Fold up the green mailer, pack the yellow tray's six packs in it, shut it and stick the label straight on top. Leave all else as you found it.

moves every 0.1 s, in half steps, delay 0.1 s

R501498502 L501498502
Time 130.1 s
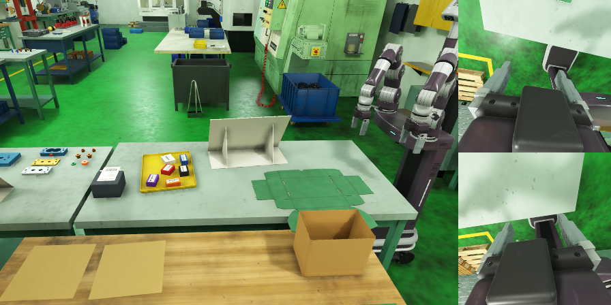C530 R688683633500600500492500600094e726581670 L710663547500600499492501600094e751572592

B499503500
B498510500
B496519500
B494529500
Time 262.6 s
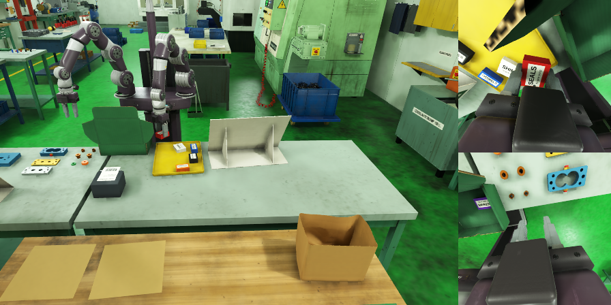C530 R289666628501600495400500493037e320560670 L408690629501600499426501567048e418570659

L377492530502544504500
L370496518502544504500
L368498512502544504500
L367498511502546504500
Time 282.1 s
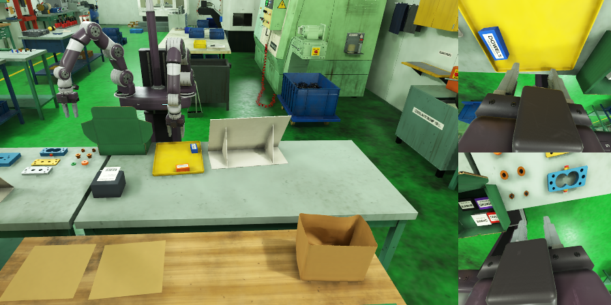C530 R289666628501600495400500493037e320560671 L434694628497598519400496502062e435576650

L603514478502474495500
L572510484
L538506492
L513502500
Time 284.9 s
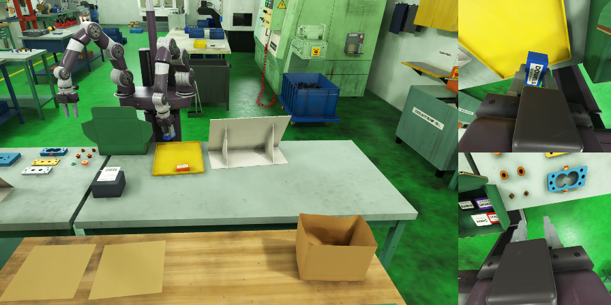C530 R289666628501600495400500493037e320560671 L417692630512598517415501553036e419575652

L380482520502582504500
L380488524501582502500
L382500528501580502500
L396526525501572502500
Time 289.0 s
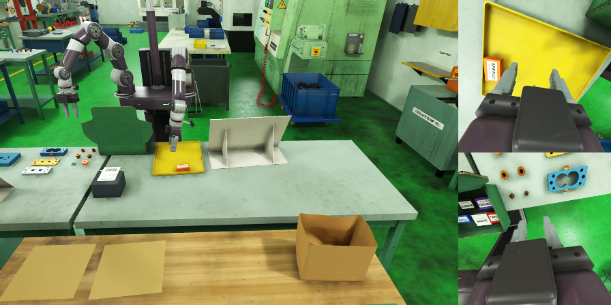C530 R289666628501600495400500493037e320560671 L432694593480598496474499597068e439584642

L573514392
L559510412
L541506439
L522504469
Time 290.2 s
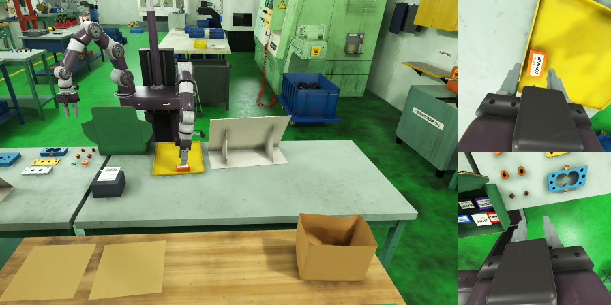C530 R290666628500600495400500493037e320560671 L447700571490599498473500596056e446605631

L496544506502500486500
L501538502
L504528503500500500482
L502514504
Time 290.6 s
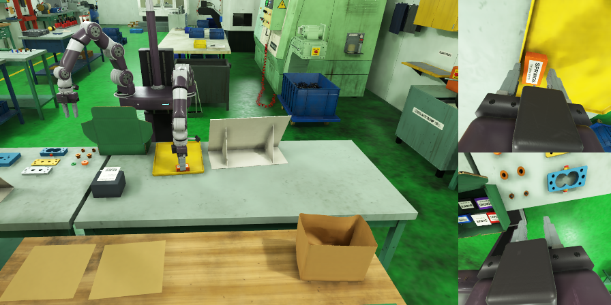C530 R289666628501600495400500493037e320560671 L446709572500600500473500596043e441611629

L500508504500500500490
L500508504500500500490
L502504504500500500490
L500480504
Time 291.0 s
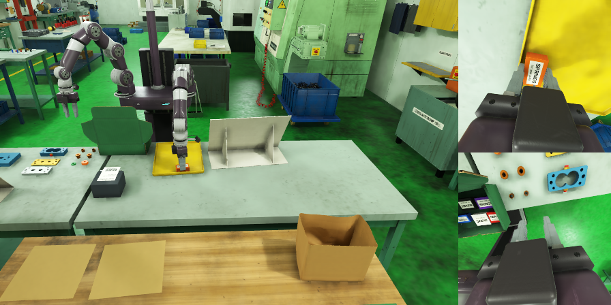C530 R289666628501600495400500493037e320560671 L446709572500600500473500596041e441612628

L497452508
L481430534
L462430566502504499500
L445446592502508499500
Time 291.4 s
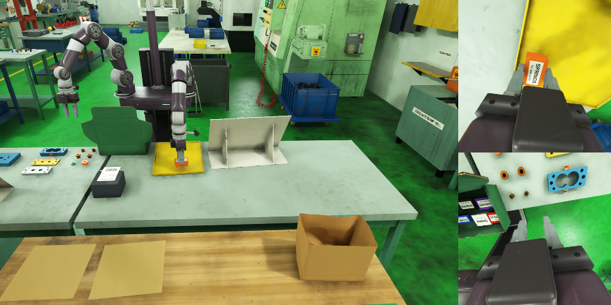C530 R290666627501600495400500493037e320560671 L443700576500600499474501596041e440603631

L437466603503512501500
L436478608503516501500
L436480608503516501500
L436480608503516501500
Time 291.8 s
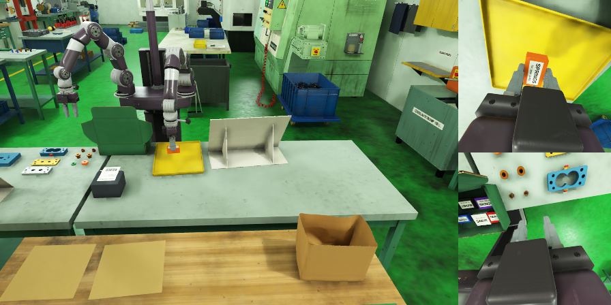C530 R289666628501600495400500493037e320560671 L430693597500600499483501599041e433585642

L436480608503516501500
L436480608503514501500
L436480608503512501500
L432480606503508501500
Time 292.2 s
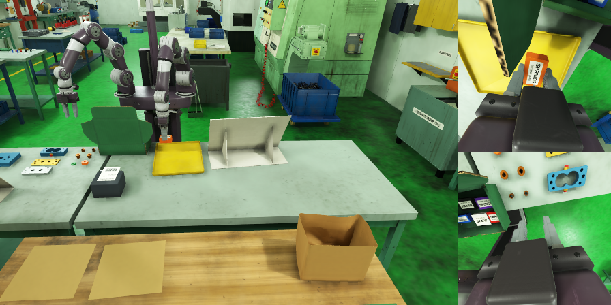C530 R289666628501600495400500493037e320560671 L415689618500600499493501600041e424574653

L427482595
L409488555
L394494511
L385500475
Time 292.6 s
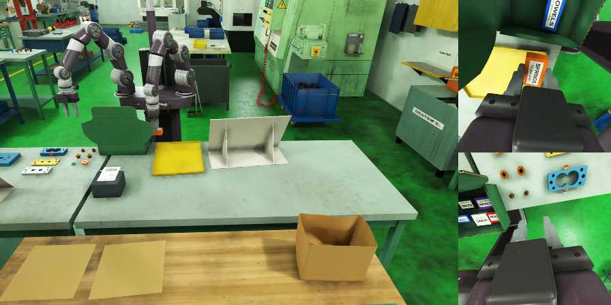C530 R289666628501600495400500493037e320560671 L398686633501600499495501600041e415569664

L387502458
L411502460
L439502472
L469500487
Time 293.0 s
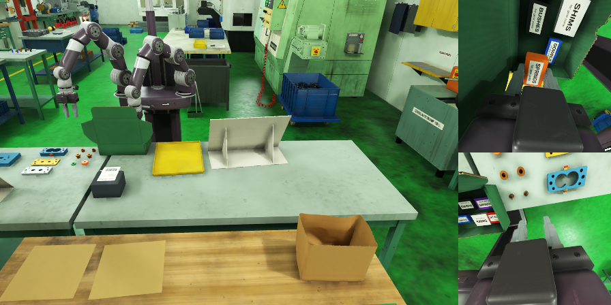C530 R289666627501600495400500493037e320560671 L377687624501600500496500600041e403575661

hold
hold
hold
L501498502
hold
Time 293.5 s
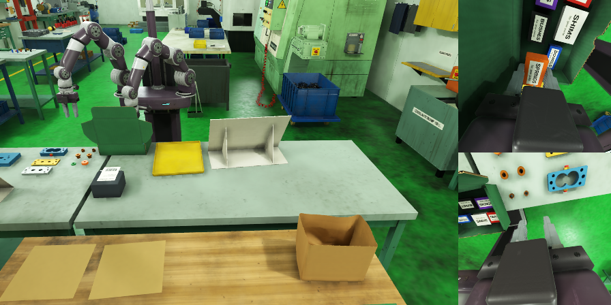C530 R289666628501600495400500493037e320560671 L375687623500600500495500600041e401577660

L504502503
L508526503
L511554504500498500500
L508564503
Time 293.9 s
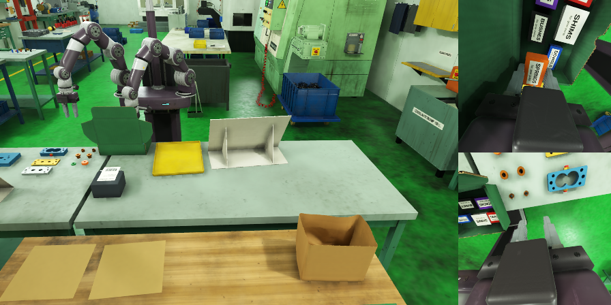C530 R289666628501600495400500493037e320560671 L375689623500600500495500600041e401578659

L504562500498498501500
L503554501
L502546504
L502536504
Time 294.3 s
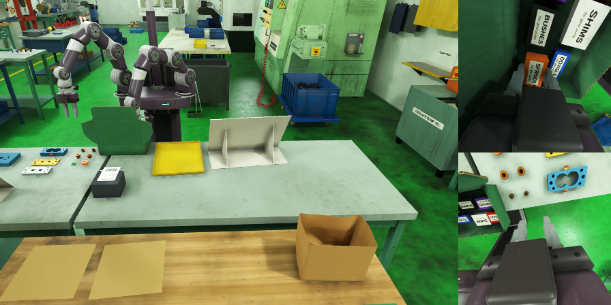C530 R289666628501600495400500493037e320560671 L376703623500600500494500600041e398587654

L504528503500500500514
L503516501500500500508
hold
hold
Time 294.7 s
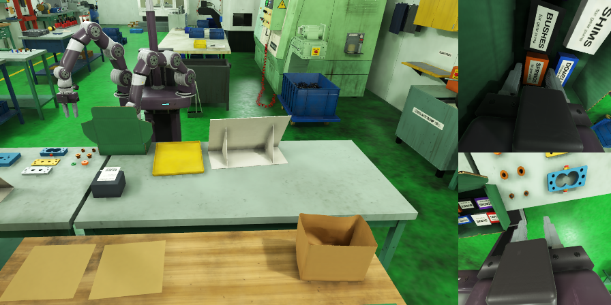C530 R289666628501600495400500493037e320560671 L376709623500600500494500600049e396592652

hold
hold
L501494502
L501470502
L504440503
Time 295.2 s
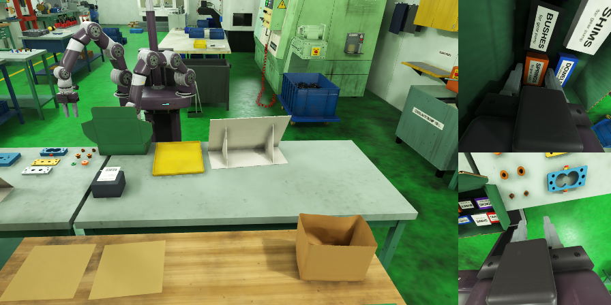C530 R289666628501600495400500493037e320560671 L376708623500600500494500600049e396592652

L516412510500500496500
L537402520500498491503
L570430537502498486500
L601468550502496481488
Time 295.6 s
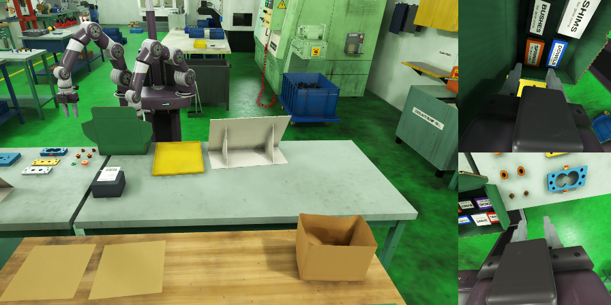C530 R289666628501600495400500493037e320560671 L381691626504600499493501600052e401579658

L618496553503496479500
L621510549503496479490
L623520544503494479500
L624526539502494477492
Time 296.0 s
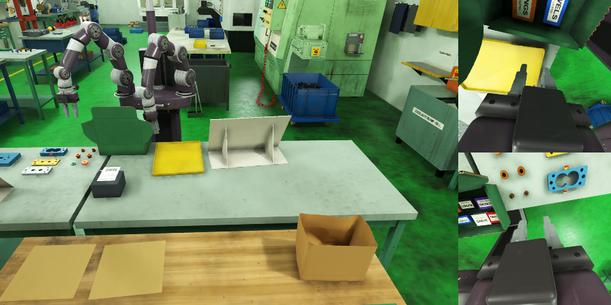C530 R289666628501600495400500493037e320560671 L404691636517599502491500600032e409573663

L625530536502496477500
L624532534502496477500
L623532535501496479500
L620530534501498484500
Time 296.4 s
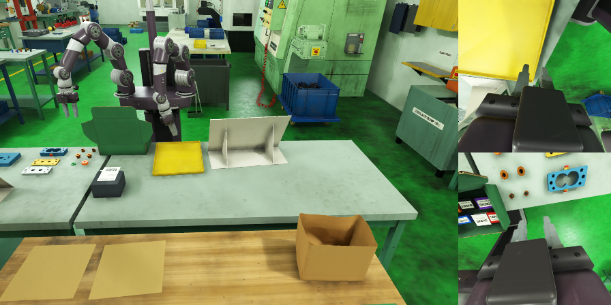C530 R289666628501600495400500493037e320560671 L429698644531595504487500599024e417576660

L597524528501498488500
L568516520
L535508512
hold
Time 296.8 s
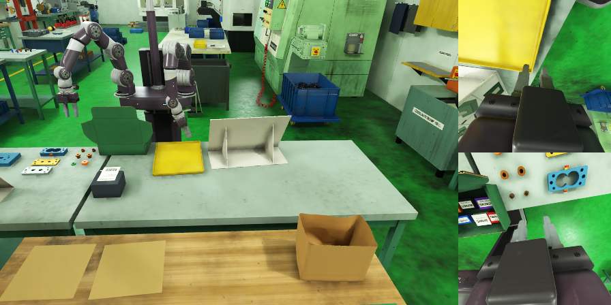C530 R290666628501600495400500493037e320560671 L447702649536593506486499599024e427581658

L503498501
hold
hold
hold
L496524502
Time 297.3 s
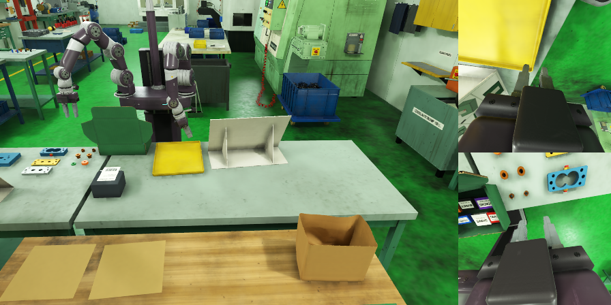C530 R289666628501600495400500493037e320560671 L447702649537593506486500599024e427581659

L491546500500500500503
L493546499
L498532501498500501495
L501516502
